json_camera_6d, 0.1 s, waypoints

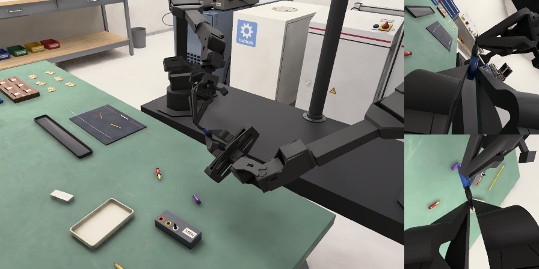R -17 -38 791, -24 97 -9, 22 -4 -97, 5. L 21 3 793, -51 -43 74, 65 -76 1, 11. Camera 587, 0 -85 -53
{"right": {"position": [-0.017, -0.038, 0.791], "rotation": [0.946, 0.251, 0.207, 0.223, -0.037, -0.974], "gripper": 0.005}, "left": {"position": [0.021, 0.003, 0.793], "rotation": [-0.565, -0.485, -0.668, 0.647, -0.762, 0.007], "gripper": 0.011}}

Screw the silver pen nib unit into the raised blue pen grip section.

{"right": {"position": [-0.016, -0.037, 0.790], "rotation": [0.946, 0.252, 0.205, 0.220, -0.034, -0.975], "gripper": 0.001}, "left": {"position": [0.022, 0.002, 0.791], "rotation": [-0.563, -0.490, -0.665, 0.650, -0.760, 0.010], "gripper": 0.008}}
